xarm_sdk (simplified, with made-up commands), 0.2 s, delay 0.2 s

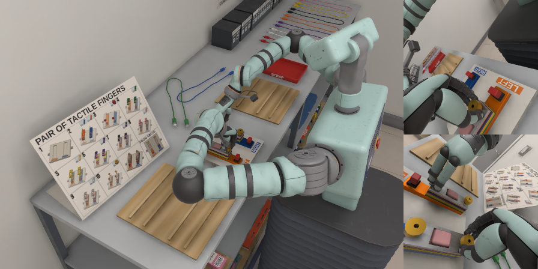R 470 -49 918, -1 -1 -100, 47 88 -1, 16, tips 12 25 104, 18 54 105, 3 54 105. L 388 57 918, 0 1 -100, 22 98 1, 15, tips 14 -25 104, 18 -53 105, 3 -54 105. Base. Camera 11 926 1847, 36 -64 -68, -87 -50 1
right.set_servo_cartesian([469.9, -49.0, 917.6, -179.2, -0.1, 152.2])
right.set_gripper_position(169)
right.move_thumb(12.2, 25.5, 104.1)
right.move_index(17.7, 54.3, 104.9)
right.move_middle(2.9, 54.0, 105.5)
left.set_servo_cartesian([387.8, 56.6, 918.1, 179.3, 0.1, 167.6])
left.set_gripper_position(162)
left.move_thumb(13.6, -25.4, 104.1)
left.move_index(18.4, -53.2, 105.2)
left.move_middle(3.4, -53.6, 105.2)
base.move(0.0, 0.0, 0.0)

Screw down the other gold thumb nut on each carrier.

right.set_servo_cartesian([471.7, -46.3, 918.5, -179.9, 0.0, 107.5])
right.set_gripper_position(12)
right.move_thumb(13.3, 32.8, 101.8)
right.move_index(17.3, 49.2, 103.6)
right.move_middle(3.3, 50.8, 104.0)
left.set_servo_cartesian([388.7, 56.4, 918.7, 180.1, -0.1, 122.7])
left.set_gripper_position(6)
left.move_thumb(12.6, -32.9, 102.0)
left.move_index(17.7, -47.4, 103.3)
left.move_middle(3.4, -50.3, 104.1)
base.move(0.1, 0.2, 0.0)
